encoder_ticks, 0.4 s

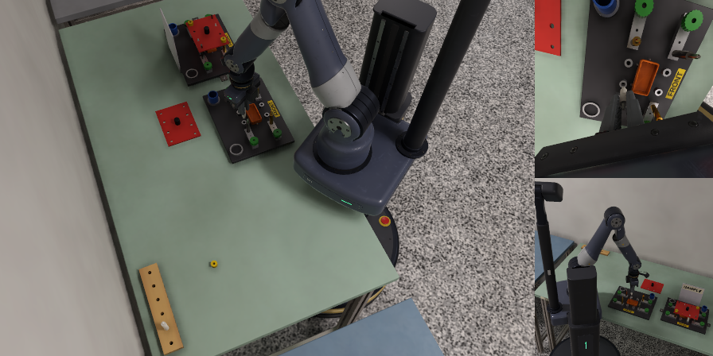R joints 89 37 114 0 29 4, 67 -335 918, 0 -1 -100, -100 5 0, 11. Torso joints 584. Base. Camera 800 259 2134, -41 -28 -87, -56 83 -1
3058,2467,3344,2049,2375,2092,11,584,0,0,2048

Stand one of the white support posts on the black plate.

3057,2497,3345,2049,2342,2093,7,585,0,0,2048
